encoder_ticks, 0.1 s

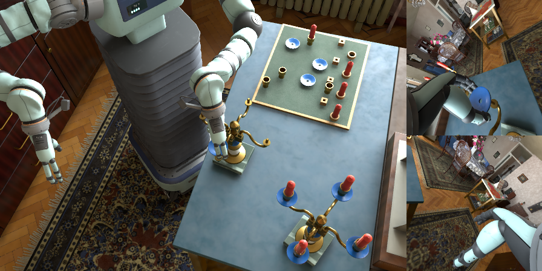R joints -29 90 31 125 84 -80 81, 360 -472 336, 0 0 -100, 90 -43 0, 81, tips 12 -8 104, 17 86 105, 4 87 105. L joints 66 8 -49 75 59 -99 76, 536 -77 260, -3 5 -100, -95 30 4, 53, tips 13 -6 104, 20 -71 105, 5 -71 106. Torso joints 352. Base. Camera 986 -367 1258, -44 24 -87, 57 82 -6
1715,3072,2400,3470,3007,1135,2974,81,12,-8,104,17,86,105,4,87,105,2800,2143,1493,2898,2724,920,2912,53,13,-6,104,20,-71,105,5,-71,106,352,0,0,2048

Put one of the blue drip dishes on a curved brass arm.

1714,3072,2402,3472,3008,1133,2975,81,12,-8,104,17,87,105,4,87,105,2790,2140,1484,2887,2704,953,2901,38,13,-11,104,20,-69,105,5,-69,105,352,0,0,2048
